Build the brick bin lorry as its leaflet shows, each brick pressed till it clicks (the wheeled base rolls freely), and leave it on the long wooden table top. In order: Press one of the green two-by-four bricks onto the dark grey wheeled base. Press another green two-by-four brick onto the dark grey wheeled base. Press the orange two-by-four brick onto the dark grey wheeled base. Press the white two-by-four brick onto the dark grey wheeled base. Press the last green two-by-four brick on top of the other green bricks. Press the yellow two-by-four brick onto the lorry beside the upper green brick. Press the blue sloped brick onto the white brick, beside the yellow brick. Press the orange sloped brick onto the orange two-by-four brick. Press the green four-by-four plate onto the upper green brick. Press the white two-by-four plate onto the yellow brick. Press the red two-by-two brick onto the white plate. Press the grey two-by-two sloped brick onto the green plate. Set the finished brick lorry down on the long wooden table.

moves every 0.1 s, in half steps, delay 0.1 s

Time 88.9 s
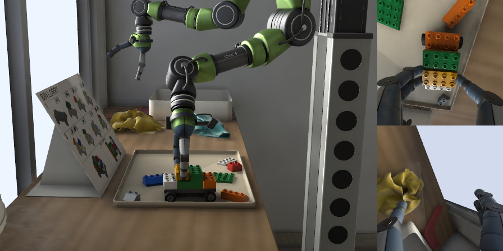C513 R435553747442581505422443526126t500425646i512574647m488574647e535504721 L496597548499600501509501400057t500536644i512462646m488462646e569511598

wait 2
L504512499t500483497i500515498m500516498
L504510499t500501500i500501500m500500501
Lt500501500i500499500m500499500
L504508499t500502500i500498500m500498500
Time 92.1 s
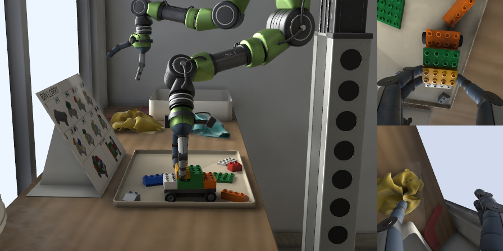C513 R434553747442581505422443526126t500425646i512574647m488574647e535504720 L496596548500600502509502400057t500536645i512462647m488462647e569511598

L502496500
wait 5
L502500500500498500500
hold
L504500499
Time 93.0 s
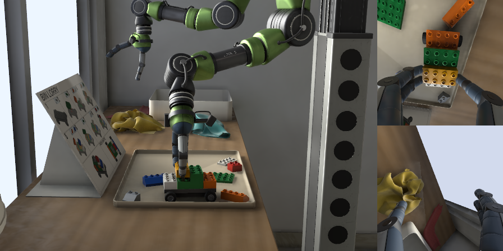C513 R434553747442581505422443526126t500425646i512574647m488574647e535504720 L496595548500600502509502400057t500536645i512462647m488462647e569511598

L504500501500498500500
L506502501
L504506501
L504508499
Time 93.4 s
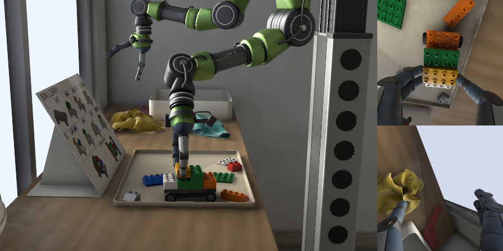C513 R434553747442581505422443526126t500425646i512574647m488574647e535504720 L496596548500600502510502401057t500536645i512462647m488462647e569511598

L502508500
L502506500
L502506500
hold
